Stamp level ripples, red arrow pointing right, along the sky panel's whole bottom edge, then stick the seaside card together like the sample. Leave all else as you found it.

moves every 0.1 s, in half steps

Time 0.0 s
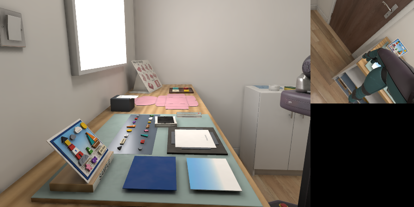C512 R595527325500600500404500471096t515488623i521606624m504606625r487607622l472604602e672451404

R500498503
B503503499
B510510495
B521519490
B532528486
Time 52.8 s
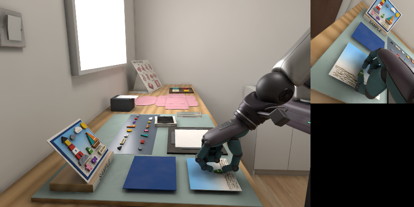C512 R536571366497600501401497511009t517529607i518564608m507543572r490541562l478540556e620451361

R502486501500498500500
R502490501500496500500
Rt500502500i500498500
R502498501t500500501i500500501
R502510501t500499499i500498499m500500499r500500499l500500499
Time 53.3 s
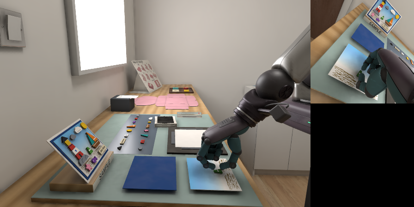C512 R536570366497600501400497509002t517535607i518559608m507544574r490540566l479539560e621450362

R503520502t500501500i500499500m500500501r500500501l500499500
R502522501t500501499i500497499m499500500r500501500l500500499
Rt500499500i500500501r500500501l500500501
Rt500500501i500501501
R503508502t500500501m500500501
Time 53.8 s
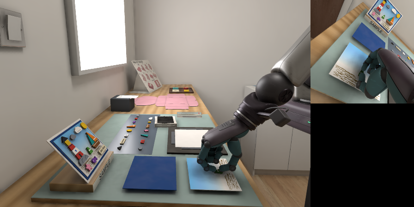C512 R536571366497600500400496509000t517536605i519557607m506544574r490540566l478539560e619451362

Ri499502502
Rt500499502i499502502
Rt500492503i498509502
R502498504t500491503i498511502
R502488504t500489503i498512502
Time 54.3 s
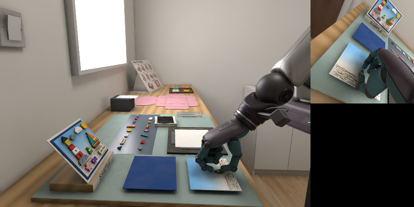C512 R536571366497600500400497509008t517532605i517566608m506544575r490540566l478539560e619451362

R503484502500506500500i499506501
R503484502500512500500t501494502i500499499
Rt500501500i500496499
Rt500503499
R502502501t500504499i500498500
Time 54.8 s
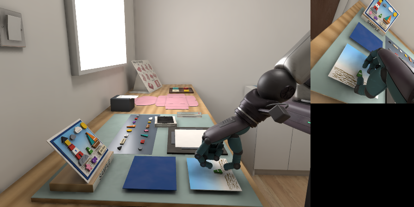C512 R536569366497600501401497514013t517527607i517566608m506543575r490540566l478539560e623452360

R502510501
R502512501i500499500
R502512501
R500506503
hold
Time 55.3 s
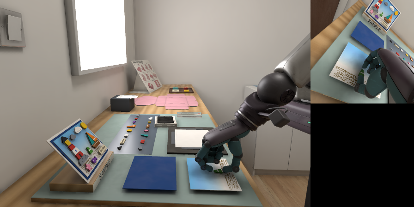C512 R536571366497600501401497514011t518529607i517566608m506543575r490540566l478539560e622453359

R500500503
Rt500504500i501495500
hold
Ri501495500
Rt500502500i500495500
Rt500499499i500498499m500500499r500500499l501500499
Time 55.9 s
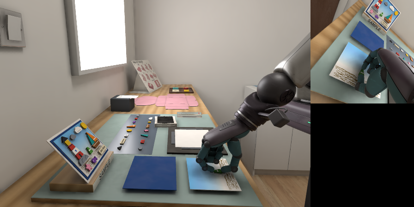C512 R536571366497600501401497514006t518532607i518562609m506543575r490540566l478539560e622453359

Rm500500497r500501498l501500498
Rr500500497l501500497
R502496501t500502499i500498499m500500497r500500497
R502492501r500501498
R502488501
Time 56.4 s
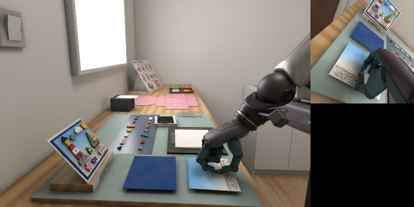C512 R536571366497600501401497514006t518531606i518561608m506544571r490540563l479539557e622453359

R500484503
R500478503
R502476501l500501499
hold
R503488502
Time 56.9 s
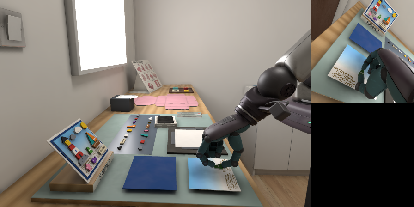C512 R536568366497600501401497514006t518531607i518561608m506543570r490541562l479540556e625452360

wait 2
R500498503
hold
R500500503
R499510502
R499518502
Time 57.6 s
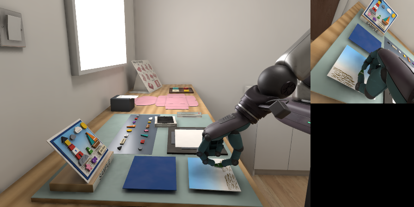C512 R536567366497600501401497514006t518531606i518561608m506543570r490541562l479540556e625452360

R499522502
R500518503
R502514501
R502510501
Rt500501500i500499500
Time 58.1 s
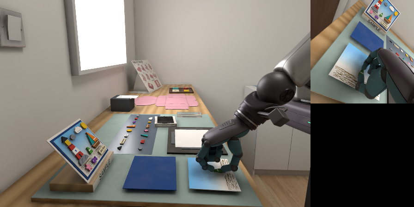C512 R536571366497600501401497514006t518531606i518561608m506543570r490541562l479540556e622453359

Rt500499500i500501500
Rt500497501i500503500
hold
Rt500499500m500500501r500500501l500500501
Rm500500503r500500502l500500502
R502492501l500499503
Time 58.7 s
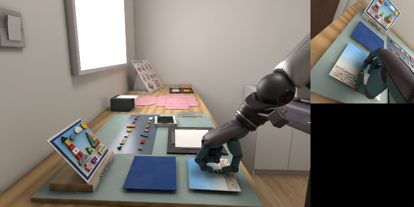C512 R536572366497600501401497514010t518529607i518564608m506543572r490541563l479540557e622453359

R503484502t500506499i500495499m500500503r500499503
R503484502500494500500
R502488504500490500500
R500494503500490500500i500498500
R500500503
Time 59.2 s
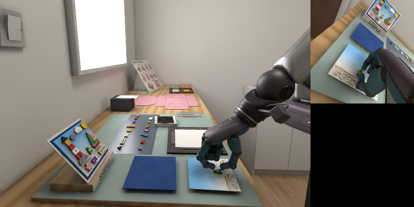C512 R536570366497600501401497511001t518535606i518560608m506543574r490540566l478539559e621451361

R502510501t500497500i500498500m500500499r500500499
R502520501t500500501i500499500m500501500r499500500
R502520501t500499500i500498499m500500499r500500499
Rt500501500i500501500m500500501r500500501
Ri500499500m500500499r500500499
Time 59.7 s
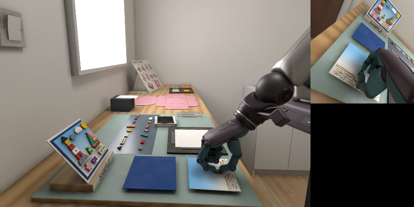C512 R536571366497600501400497509001t517535605i519558607m506543574r490540566l478539559e619451361

Rm500500498r500500498l501500498
hold
Rm500500498r500501498
hold
Rm500500499r500501499l500501499
R503498502t500498501i499501501
R503490502t500495502i499505502m500500502r500500502l500500501
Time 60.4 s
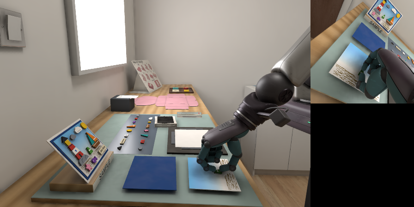C512 R536571366497600500400497509001t517535605i519558607m506543571r490541563l479540557e619451362

R503484502500510500500t500493503i499507501r500499503l500499503
R502484501500518500500i499507501m500500502r500500502
R503486500499518502500t500497500m500500502r500500501
R503492500
R500502503t500500499
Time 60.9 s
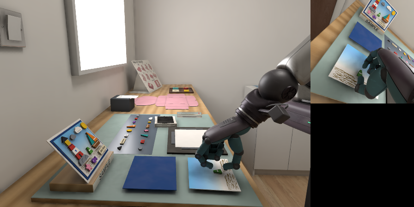C512 R536569366497600501402497517011t517528607i517565608m506543574r490541566l479539560e626454357

R500510503
R500512503500502500500
R502510501
R502506501
hold
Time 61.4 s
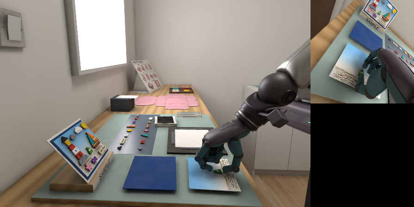C512 R536571366497600501402497518011t517529606i517565608m506543574r490541566l479539560e625455356

hold
Rt500505500i500495500
hold
Ri500495500
Rt500501500i500497500
Rt500499499i500498499m500500499r500500499l500500499
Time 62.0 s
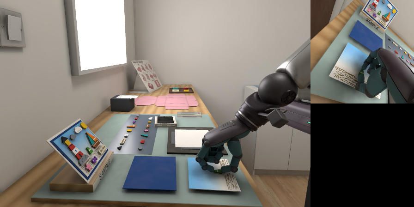C512 R536571366497600501402497518006t517532607i518562609m506543574r490541566l479539560e625456356

Rm500500498r500500498l500500498
Rt500501499i500497499m500500497
R502496501r500500498l501501498
R502492501m500500498
R502488501
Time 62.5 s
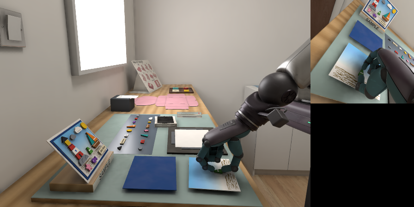C512 R536571366497600501402497518006t517531607i518561609m507543571r490541563l479540557e625456356

R500484503r500500499
R502480504
R502478504
R502482504
R502488501
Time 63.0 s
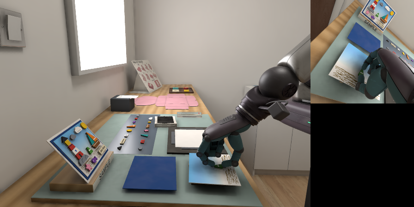C512 R536568366497600501402497518006t517532607i518561609m507543570r490540562l479540557e627454357

hold
hold
hold
hold
R489482504
R472466506
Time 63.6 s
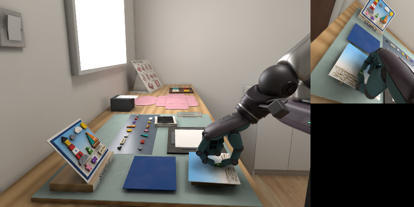C512 R536567366497600501402497518006t517532607i518561609m507543570r490540562l479540557e628454357

R441458507500498500500
R413462510500496500500
R390476513
R379488514500496500500
R378504513500496500500
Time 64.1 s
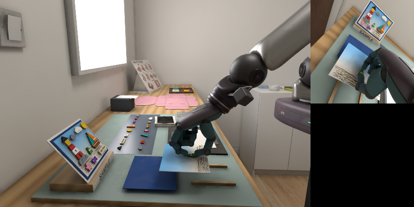C512 R518561368497600501401497516006t517532607i518561609m507543570r490540562l479540557e616453361

R382516514
R402530512499496502500
R426538510
R455532508
hold
